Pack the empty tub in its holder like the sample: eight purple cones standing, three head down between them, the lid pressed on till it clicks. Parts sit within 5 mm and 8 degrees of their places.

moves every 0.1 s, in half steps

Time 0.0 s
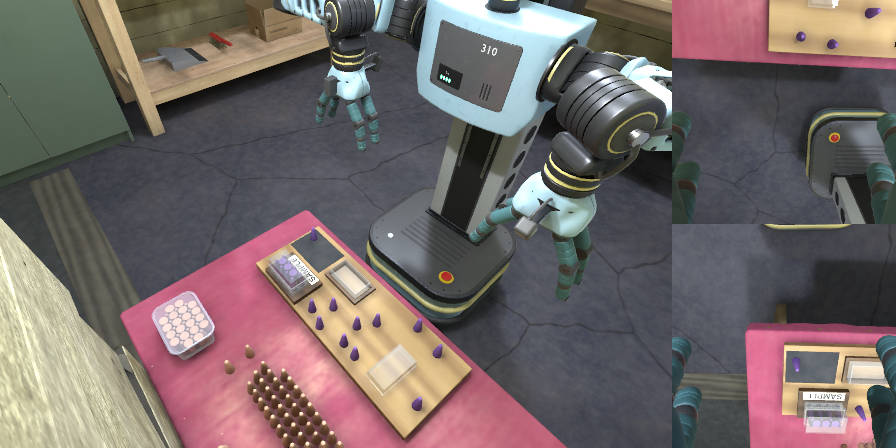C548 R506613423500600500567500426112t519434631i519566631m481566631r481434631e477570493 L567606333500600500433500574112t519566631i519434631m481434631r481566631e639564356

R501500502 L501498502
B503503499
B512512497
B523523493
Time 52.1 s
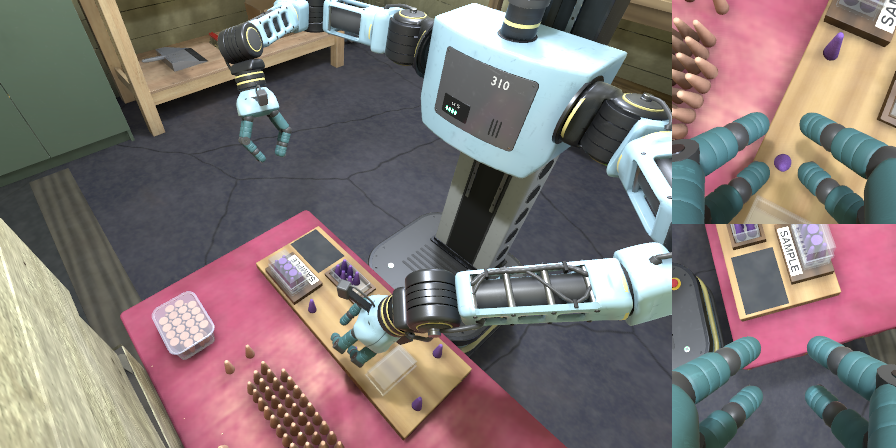C548 R464628420521587455409500458028t519478631i519522631m481522631r481477631e486586514 L507656327455587522544500590018t519517631i519483631m481483631r481517631e604583314

L502546499
L503532501
L503518501
hold
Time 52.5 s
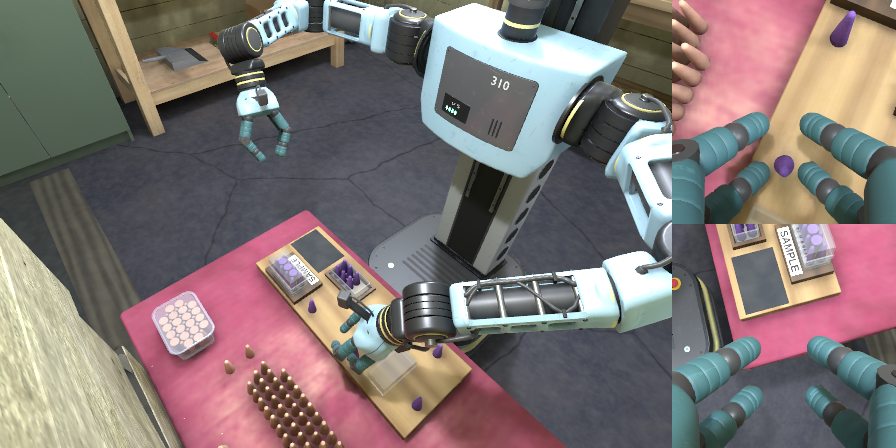C548 R464628420521587455409500458028t519478631i519522631m481522631r481477631e486586514 L507662327455587522544500590018t519517631i519483631m481483631r481517631e603587314

hold
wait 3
Lt500495500i500505500m500505500r500496500
L501498502
Lt500495500m500505500r500496500
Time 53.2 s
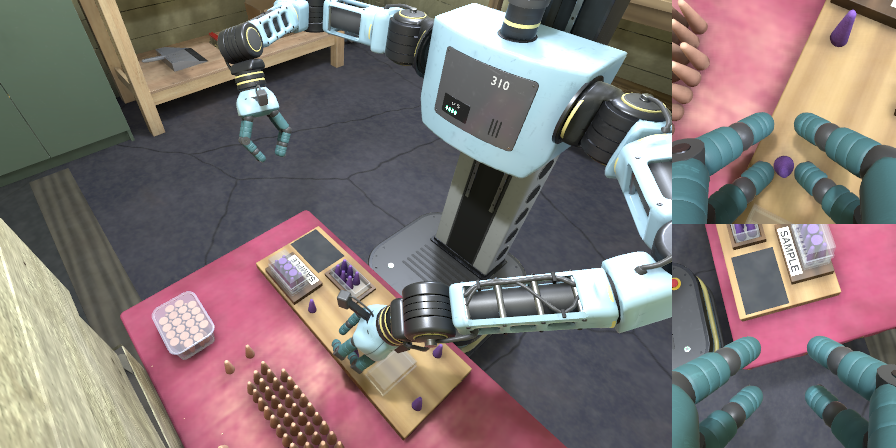C548 R464628420521587455409500458028t519478631i519522631m481522631r481477631e486586514 L507662327455587522544500590011t519513631i519487631m481486631r481515631e603587314

Lt500495500i500505500m500505500r500496500
Lt500495500i500505500m500505500r500496500
Lt500495500i500505500m500505500r500496500
Lt500495500i500505500m500505500r500496500
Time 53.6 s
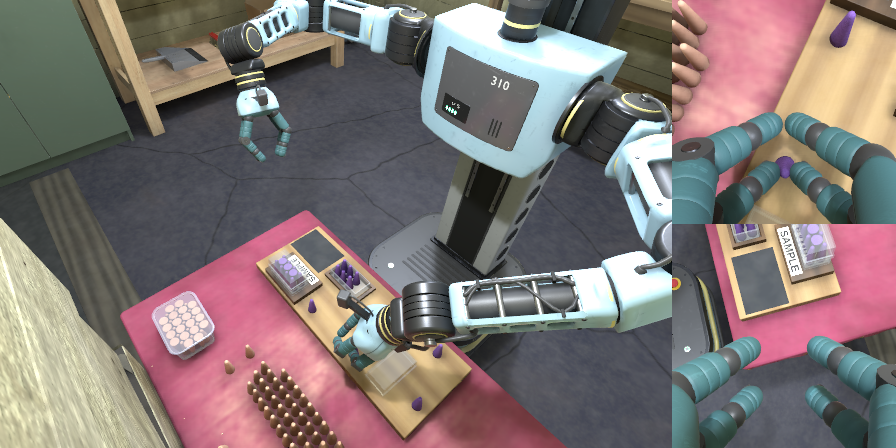C548 R464628420521587455409500458028t519478631i519522631m481522631r481477631e486586514 L507662327455587522544500590000t519507631i519492631m481490632r481512631e603587314

Lt500496500i500505500m500500499r500501500
Lt500498498i500504498m500506497r500495498
Lt500498498
hold
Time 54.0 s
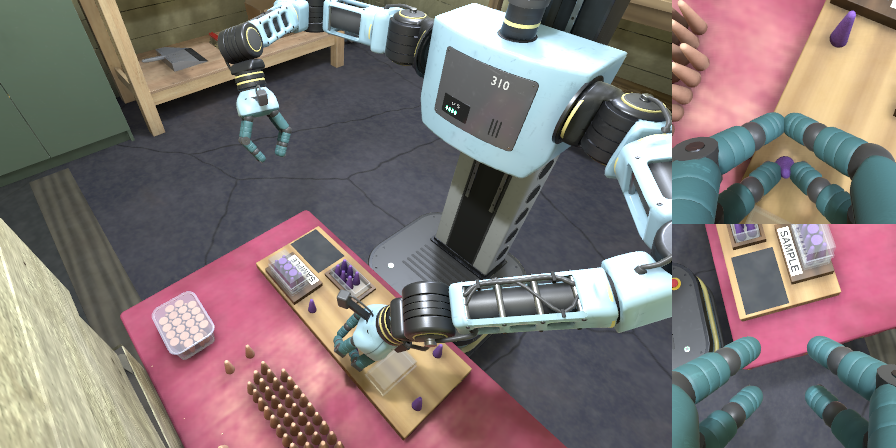C548 R464628420521587455409500458028t519478631i519522631m481522631r481477631e486586514 L507662327455587522544500590000t519506631i519493631m481491631r481512631e603587314

hold
L503490501e498492501
L503474501e500486500
L502450506e506474500
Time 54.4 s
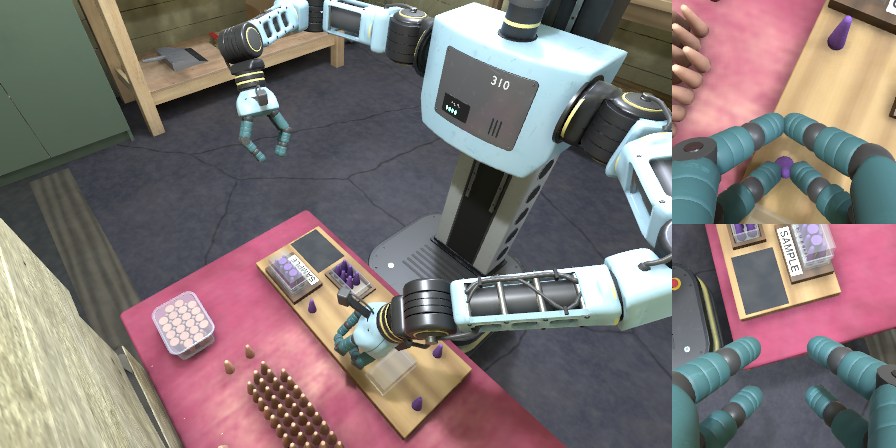C548 R464628420521587455409500458028t519478631i519522631m481522631r481477631e486586514 L507659327455587522544500590000t519506630i519493630m481491631r481512631e603585314

L500428513e511466500
L502428535
L504452566
L505480594
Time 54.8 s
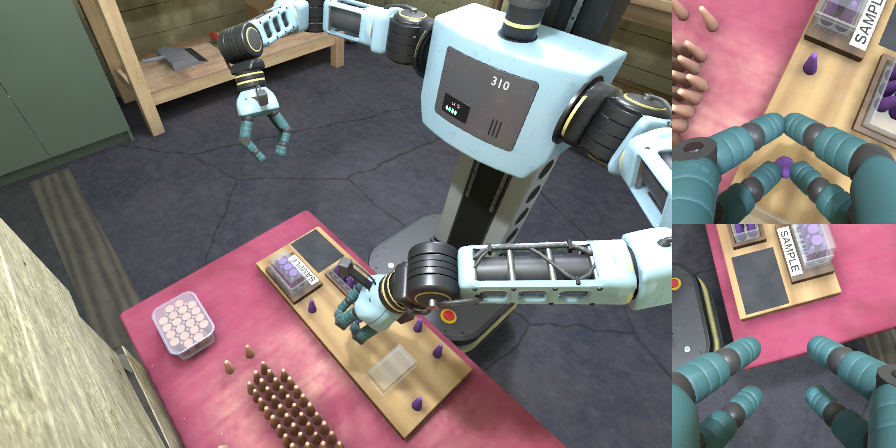C548 R464628420521587455409500458028t519478631i519522631m481522631r481477631e486586514 L507649335455587521544501590000t519506630i519493630m481491631r481512631e605579314

L506498606
L507504610
L507504610e463480511
L507504597e463482511
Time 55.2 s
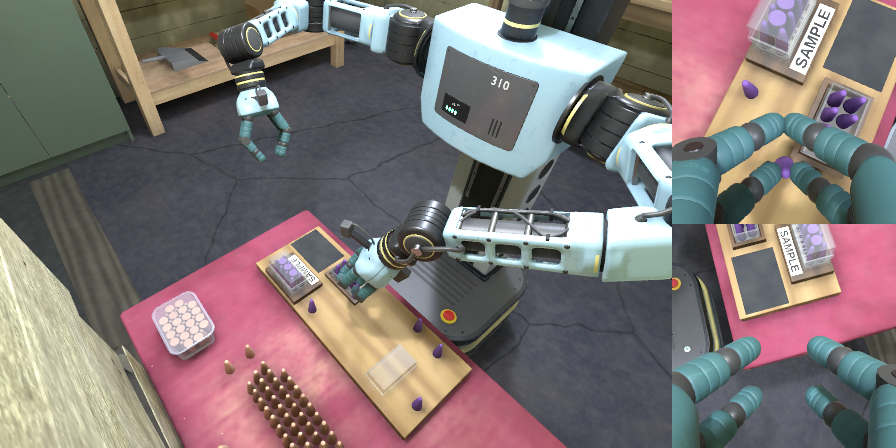C548 R464628420521587455409500458028t519478631i519522631m481522631r481477631e486586514 L508649352455587521544501590000t519506630i519493630m481491631r481512631e601576316

L506502576e468484511
L504500547
L504500524
hold
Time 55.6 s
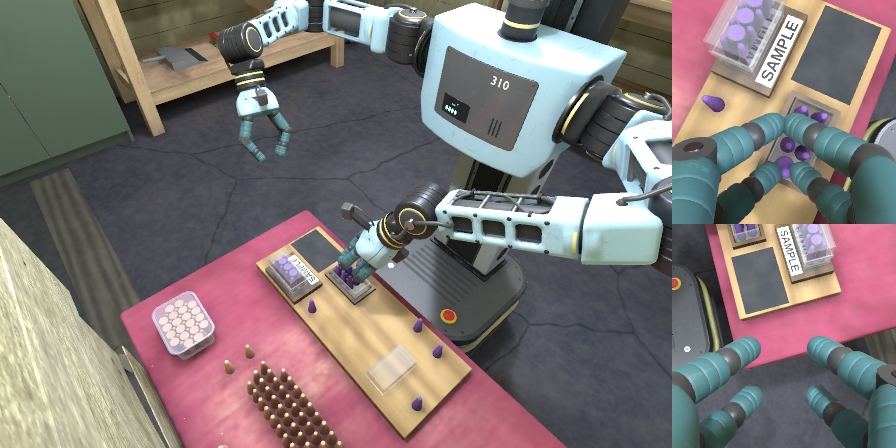C548 R464628420521587455409500458028t519478631i519522631m481522631r481477631e486586514 L508650363455587521544500590000t519506630i519493630m481491631r481512631e596574317

hold
hold
L502506499
L501514497
L499526498
